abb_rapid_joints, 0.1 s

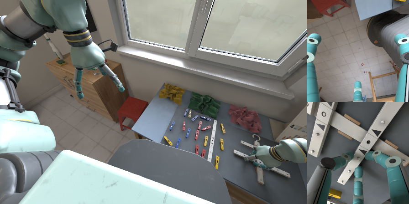R joints 67 77 -102 103 -126 64 28, 375 -475 31, 8 -2 -100, -97 21 -8, 27, tips 0 -18 150, 20 13 147, -19 13 147. L joints 108 62 -72 125 -120 145 -79, 340 299 419, 0 0 -100, 0 -100 0, 142, tips 0 82 147, 71 -41 147, -71 -41 147. Torso joints 388. Base. Camera 99 21 679, 62 18 -76, 28 -96 0
T_ROB_R: MoveAbsJ [66.8,76.8,-101.9,103.2,-126.2,63.8,28.4], vmax, fine, tool0;
T_ROB_R: g_MoveTo 27.0;
T_ROB_R: Set_thumb [0.0,-17.7,150.1];
T_ROB_R: Set_index [19.6,12.7,147.1];
T_ROB_R: Set_middle [-19.3,13.2,146.8];
T_ROB_L: MoveAbsJ [108.0,62.4,-72.1,125.2,-120.3,145.5,-78.7], vmax, fine, tool0;
T_ROB_L: g_MoveTo 142.1;
T_ROB_L: Set_thumb [0.0,82.0,146.6];
T_ROB_L: Set_index [71.1,-41.0,146.5];
T_ROB_L: Set_middle [-71.1,-41.0,146.5];
Set_torso [387.9];
Set_base [0.0,0.0,0.0];

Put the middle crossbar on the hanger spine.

T_ROB_R: MoveAbsJ [66.2,76.4,-102.0,102.7,-126.3,63.1,28.7], vmax, fine, tool0;
T_ROB_R: g_MoveTo 12.2;
T_ROB_R: Set_thumb [0.0,-5.0,144.9];
T_ROB_R: Set_index [18.0,4.4,145.7];
T_ROB_R: Set_middle [-16.8,4.3,144.7];
T_ROB_L: MoveAbsJ [108.0,62.4,-72.1,125.1,-120.3,145.5,-78.7], vmax, fine, tool0;
Set_base [-0.1,0.0,0.0];
